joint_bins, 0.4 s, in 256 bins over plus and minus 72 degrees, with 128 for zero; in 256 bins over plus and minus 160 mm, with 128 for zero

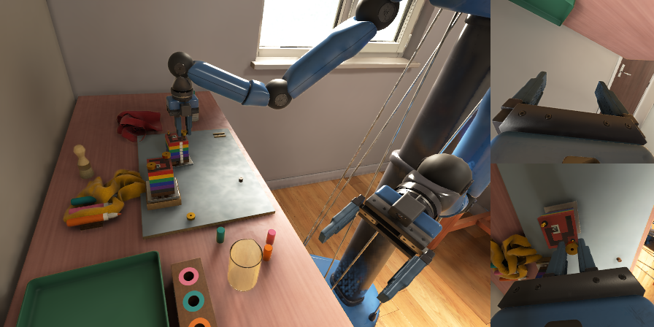R joints 12 37 73 0 -110 -108, 627 -334 149, 0 1 -100, -100 -10 0, 24. L joints 17 -14 144 0 -57 8, 489 343 307, 91 28 -31, -33 93 -13, 94. Torso joints 843. Base. Camera 741 495 626, -32 -74 -59, -94 33 9

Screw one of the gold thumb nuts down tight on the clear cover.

128 127 126 128 131 128 0 128 128 128 128 128 128 255 128 128 128 128
